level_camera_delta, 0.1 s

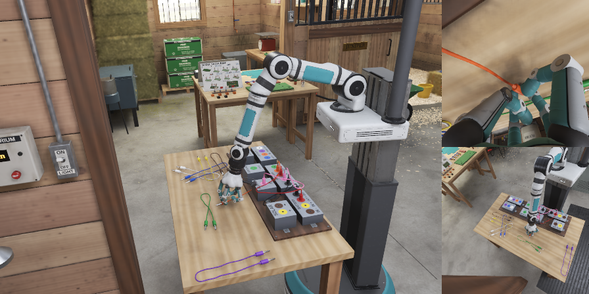R -14 889 1308, -26 96 -10, -88 -28 -38, 29, tips 0 28 98, 26 -8 108, 11 14 148, -15 15 149, -26 -8 108. Base. Camera 891, -2 42 91, 100 5 0

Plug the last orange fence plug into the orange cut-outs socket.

R499493501500500500485t500500500i500500500m493498497r505499498l500500500 B500500500
